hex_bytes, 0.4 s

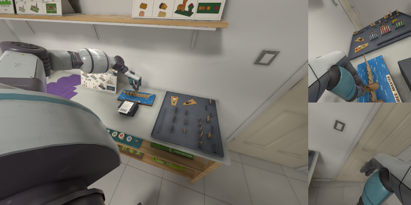R 556 143 93, 0 100 0, 74 0 68, 119, tips 21 -14 152, 30 130 154, 6 130 155. L -151 539 736, 4 100 -1, -100 4 0, 0, tips 22 -46 154, 26 -64 155, 9 -55 80. Base. Head 48 44. Camera 639, 0 69 72, 100 0 0

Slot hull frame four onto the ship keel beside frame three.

8008008008008008000008008008008008008008008008007F8802878800800800FF8800800800800800800800800800800800800800800
